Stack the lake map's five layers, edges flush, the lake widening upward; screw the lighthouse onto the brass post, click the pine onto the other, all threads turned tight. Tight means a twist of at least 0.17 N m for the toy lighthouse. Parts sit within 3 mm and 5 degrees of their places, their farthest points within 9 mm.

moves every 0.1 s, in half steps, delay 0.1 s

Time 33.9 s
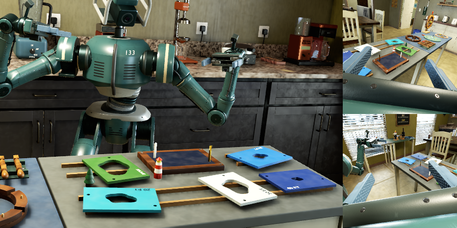C513 R409536702598507479480482404110e335598744 L551554708458508410410509542110e566619784

hold
B503500501
B509499505
B519499511
B529498516
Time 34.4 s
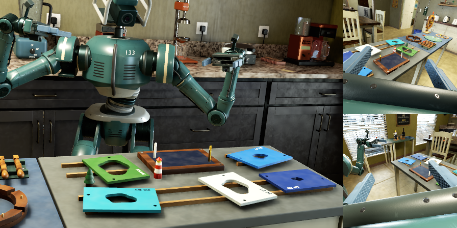C513 R410535700598507480481482403110e335598742 L552554706459507409409509542110e566619783

B538498520
B545498524
B551497528
B557497532
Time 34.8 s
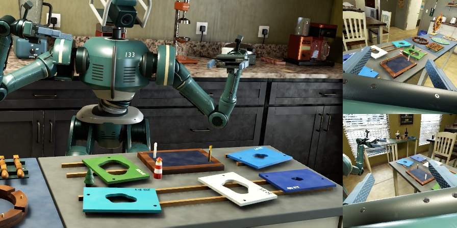C513 R416535679599507486488482402110e338598719 L557554695465507407407509535110e566619774

B562497534
B565497536
B567498537
B567498537
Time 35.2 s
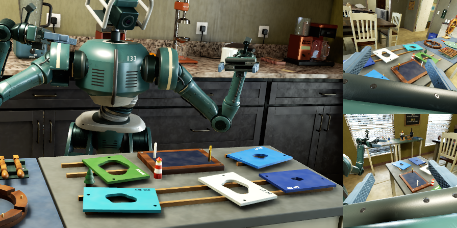C513 R428536648600507497498482402110e347598681 L567554680476508403404509525110e567619759

B566497536
B564497535
B560497533
B555498531
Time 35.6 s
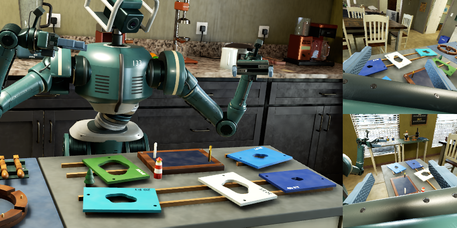C513 R446536614599507510511482402110e364598632 L580554662488508401401509513110e571619740

B549498528
B543498524
B535498519
B526498514
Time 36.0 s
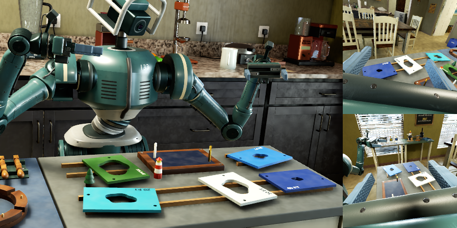C513 R459536597598507517517482403110e374598611 L589554654494508400401509506110e574619732

B516499509
B507499504
hold
hold
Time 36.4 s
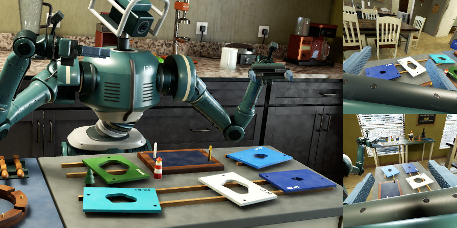C513 R463536591598507519520482404110e379598601 L592554651497508400401509504110e575619727

hold
hold
hold
L497508493502500499494
L490520483505500496500
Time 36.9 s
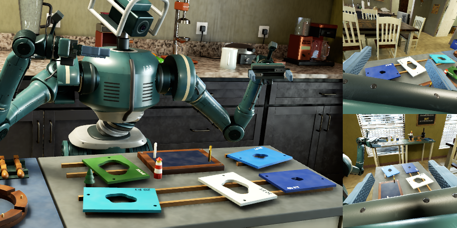C513 R463536591598507519520482404110e379598601 L592554651497508400401509504110e575619727

L483538468510500493500
L477554456514500491494
L469568444516500488500
L466576437519500484494
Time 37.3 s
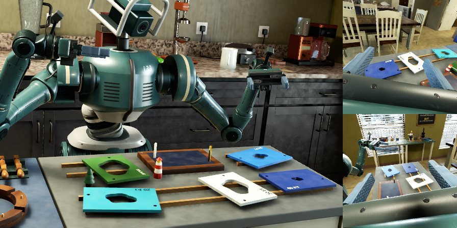C513 R463536591598507519520482404110e379598601 L588562645497514401401514505098e573621728

L473574438525502482500
L481570440528504480494
L495562447535506477500
L509550454542506471494
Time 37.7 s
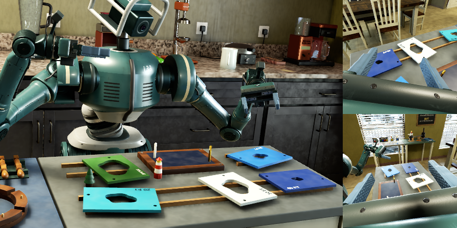C513 R463536591598507519520482404110e379598601 L582578631499532405404526510086e575619730

L520538462544510471500
L525528468544512472494e566370489
L527522476540510477500e550374485
L526518485534508482494e530422470
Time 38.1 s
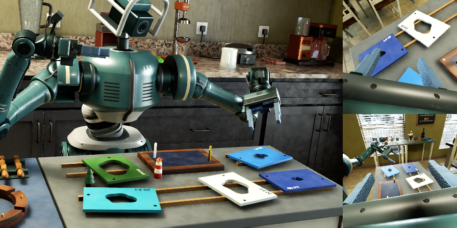C513 R463535591598507519519482404110e379598601 L585589621503564423414541530074e592589728

L525514488528508485500e517480452
L523514487524508486496e509514434
L521518484531510486500e505524416
L526524479542518480500e503510399
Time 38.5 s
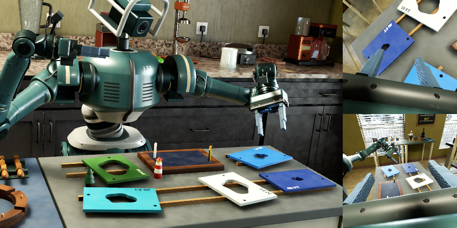C513 R463536591598507519520482404110e379598601 L590592619506577436420543543064e594587719

L532528474550522479500e500492387
L535528470555524481500e497470391
L532528469556526483500e494452403
L533526471555528485500e490442412
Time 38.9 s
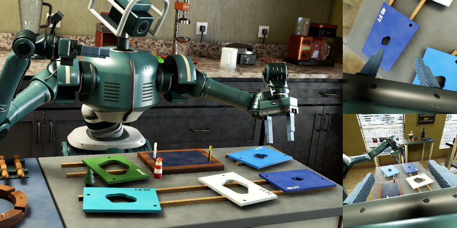C513 R463536591598507519520482404110e379598601 L596598613511594467436532569064e594586696

L532528474552526489500e483442417
L526530479542522491500e481458436
L519534484531516494500e482474453
L512536492518508496500e491484476
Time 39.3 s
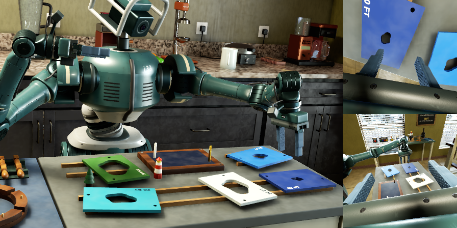C513 R463536591598507519520482404110e378598601 L604605607517598505454504589064e590573675

L505532496508504498500e497492495
L501522497e501496502
L499512498e501500502
L500506500e502500504
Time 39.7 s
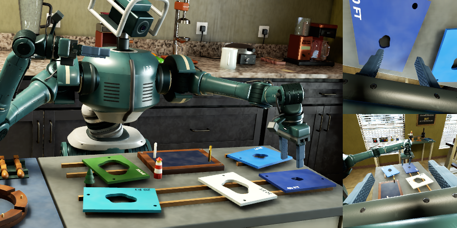C513 R463535591598507519520482404110e379598601 L605610607519598511457498590064e589572675

hold
hold
hold
L498504501
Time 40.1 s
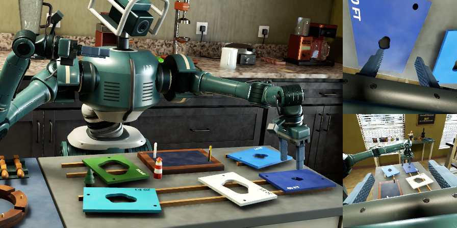C513 R463536591598507519520482404110e378598601 L605611607519598510457499590064e589572675

L498512501
L497522499500502500500
L497530499
L498532501
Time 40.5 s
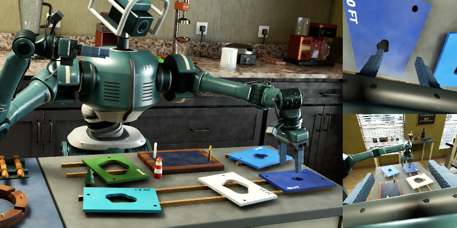C513 R463536591598507519520482404110e378598601 L604615607519598510458499591064e590573675

L500528500
L500518500
L500510500
hold
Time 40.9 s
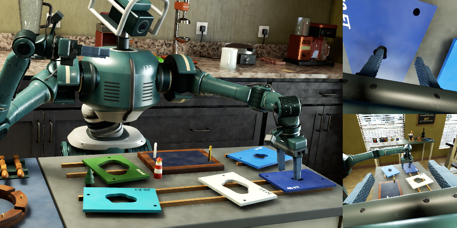C513 R463536591598507519520482404110e378598601 L604620607519598510458499591064e590576676

L500502500
L500500500500500500494
hold
L500500500500500500494
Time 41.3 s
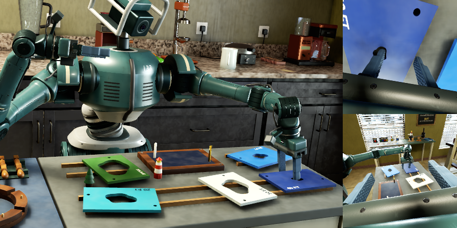C513 R463536591598507519520482404110e378598601 L604620607519598510458499591058e590576676

hold
L500500500500500500494
hold
hold
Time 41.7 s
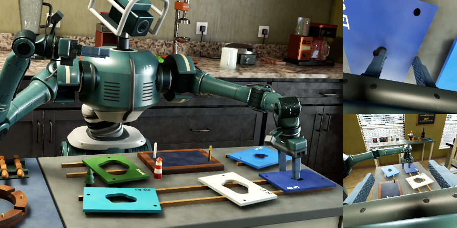C513 R463536591598507519520482404110e378598601 L604620607519598510458499591054e590576676

hold
L500490500
L498480501
L496464500497496499500
L491452500495490498500
L479450503488480499500e508474512
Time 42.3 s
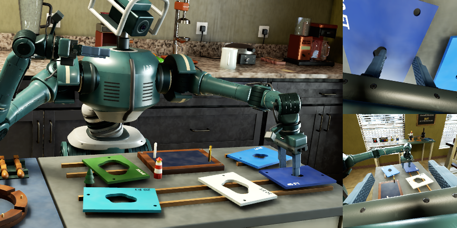C513 R463536591598507519520482404110e378598601 L604616607519598510457499590054e590574676

L470454507484468499500e511474524
L460462508478454501500
L451472510475446503500
L447476509473442504500
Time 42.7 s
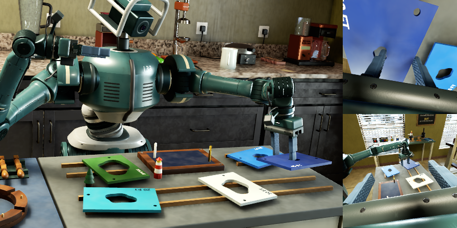C513 R463535591598507519520482404110e379598601 L597606608518598502436510577054e592570680

L447476509474442506500
L447476509475442507500
L447478509474442510500
L447480509476442514500
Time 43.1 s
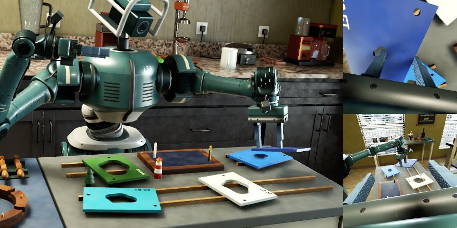C513 R463536591598507519520482404110e379598601 L586601610517598489410520539054e594571686

L446482512478440515500
L444486513484440517500
L444488513486440518500
L444490513491438518500e500490496
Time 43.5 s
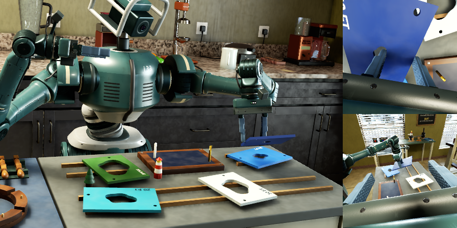C513 R463536591598507519520482404110e379598601 L573597613514597479401512492054e594572688

L444494513491438519500e500480496
L444494513492440521500
L445494515494440520500
Re500498500 L443498516497438521500e496490486
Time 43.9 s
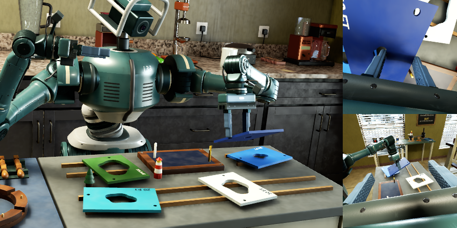C513 R463536591598507519520482404110e379598601 L559595616509597477418494443054e594570686

L443500516499440522500e498484490
L445504515503440525500e497490488
L443508516506440526500e494498483
L443510516509440524500
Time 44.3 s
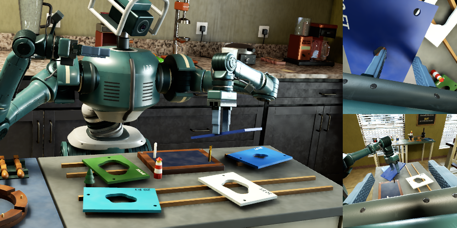C513 R463536591598507519520482404110e378598601 L548595619503598479449484415054e593567684

L443510516512442525500
L443510516514442524500
L445510515514442524500
L448512516515444522500
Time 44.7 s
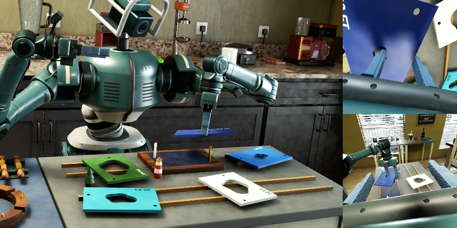C513 R463535591598507519520482404110e379598601 L536598623493599486495486401054e591568679

L454512515515450517500
L465512510512462512500
L475510507509476509500
L486506504504488505500
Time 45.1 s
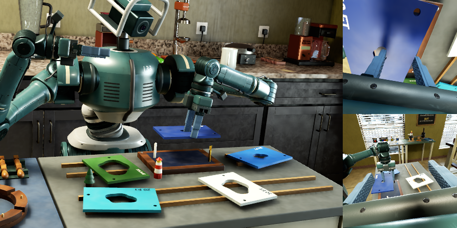C513 R463536591598507519520482404110e378598601 L526601625484598492532497405054e590570676

L496504502501496502500
hold
hold
hold
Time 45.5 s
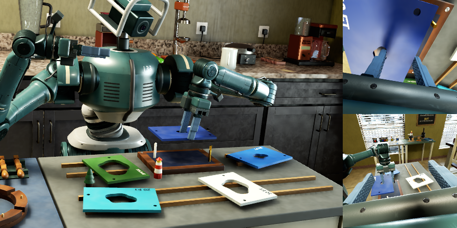C513 R463536591598507519520482404110e378598601 L524602626482598492537500407054e590570675

L500500491
L501500479500498500500
L502502466
L501502455
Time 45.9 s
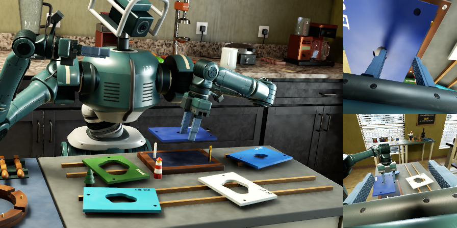C513 R463536591598507519520482404110e378598601 L524602622482598492538500408054e589571673

L501506460
L500510471
L499514485
L499516494
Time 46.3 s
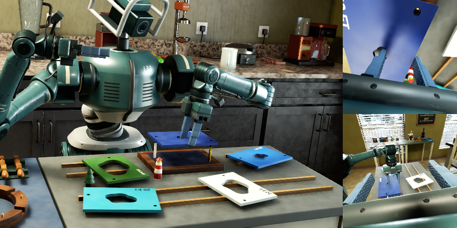C513 R463536591598507519520482404110e378598601 L524604615482598492538500408054e587571669

L500516500
L501516502
L500516500
L500516500502500499500
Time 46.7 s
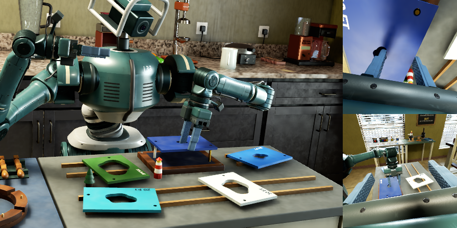C513 R463536591598507519520482404110e378598601 L524608615482598492538499408054e587573670

L500520500
L500524500
L500528500
L501532502
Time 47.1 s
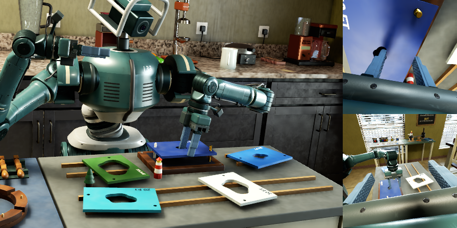C513 R463536591598507519520482404110e378598601 L524613615483598493538500408054e587575670

L500528500
L500522500
L500514500
L500506500
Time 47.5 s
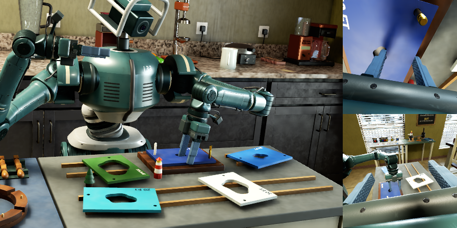C513 R463536591598507519520482404110e378598601 L524618615483598493538500408054e587578671

hold
hold
L500502500500500500511
hold
hold
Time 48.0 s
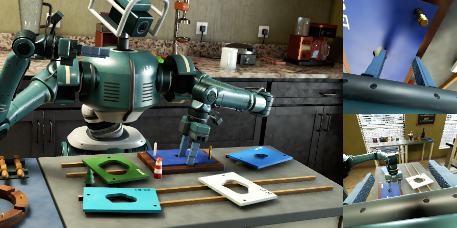C513 R463536591598507519520482404110e378598601 L524619615483598492538499408054e587578671

hold
L502498499
L504498498
L504496498
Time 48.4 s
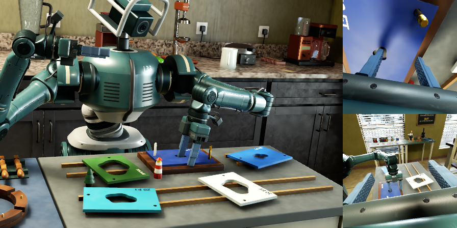C513 R463536591598507519520482404110e378598601 L524619615483598493538500408065e587579671

L502494499
L503488501
L505476502499502498500
L513468505495508494500
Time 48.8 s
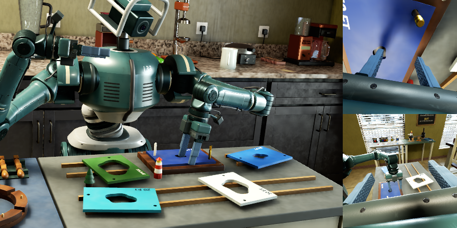C513 R463536591598507519520482404110e378598601 L525617615483598493538500408065e587578671

L527466510491516491500
L543470515488526484500
L559478523484536476500
L572486526483546473514e524480560
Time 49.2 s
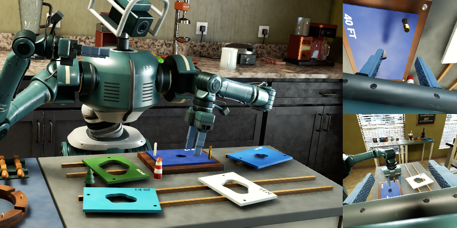C513 R463536591598507519520482404110e378598601 L531610617489599488526491404065e589574675

L580490529486550471500
L582494534494552472500
L583498536499556474500
L586498537504558476500
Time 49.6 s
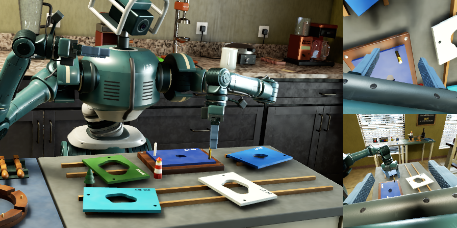C513 R463536591598507519520482404110e378598601 L550608625505598480481481404079e596571694

L586498537509558476500
L581502537510554480500
L573508534513550485500
L560512529512542488500
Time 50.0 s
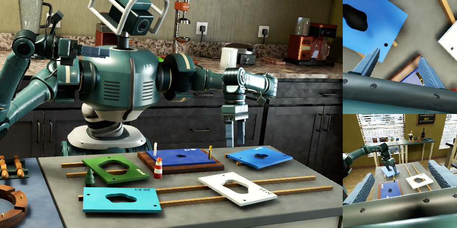C513 R463536591598507519520482404110e378598601 L567608632511598482444491417079e597570706

L542514520509530491500
L526514512506518495500
L511512504
L503508501
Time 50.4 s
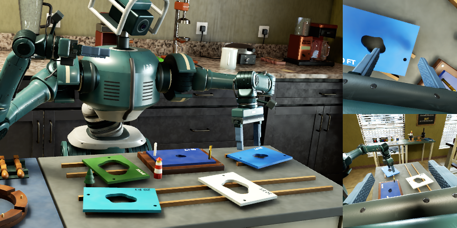C513 R463536591598507519520482404110e378598601 L577611637513598486426500433079e597570713

L500504500500500500500
hold
hold
L500504500
L500512500
